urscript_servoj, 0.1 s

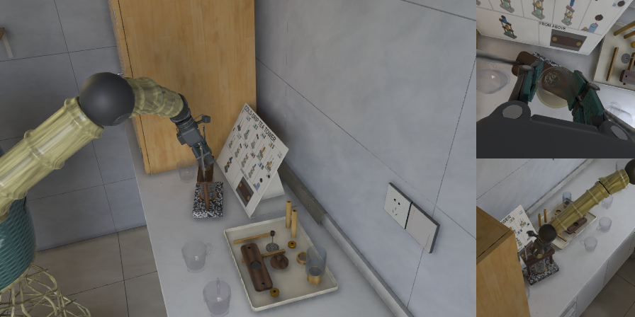R joints 126 8 53 97 102 57 86, 787 103 991, 36 -4 -93, -11 -99 0, 52. Torso joints 592. Camera 519 -1140 1775, 26 81 -53, 94 -33 -4
servoj([2.1907, 0.1458, 0.9192, 1.6858, 1.7857, 0.9902, 1.4935])
rq_move(136)
set_torso([0.592])

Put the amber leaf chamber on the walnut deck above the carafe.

servoj([2.1788, 0.1392, 0.9086, 1.6900, 1.7684, 0.9748, 1.5111])
rq_move(149)
